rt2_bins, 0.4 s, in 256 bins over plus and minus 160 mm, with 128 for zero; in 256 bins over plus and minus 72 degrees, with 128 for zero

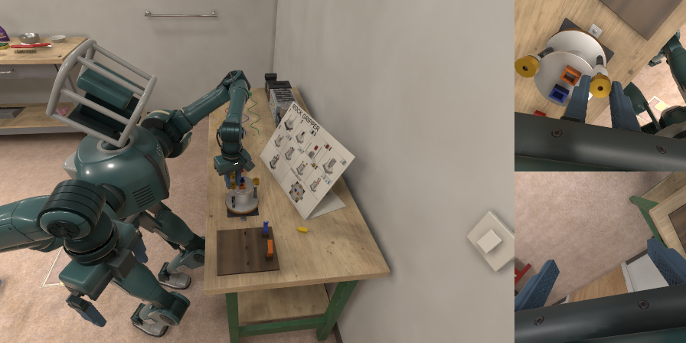R 317 -361 333, 0 0 -100, 0 100 0, 110. L 346 119 159, -1 -1 -100, -70 -71 1, 25. Base. Camera 606 -522 820, -20 73 -66, 96 29 3

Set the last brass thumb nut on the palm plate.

0 128 128 128 128 128 128 0 128 129 123 128 128 128 223 128 128 128
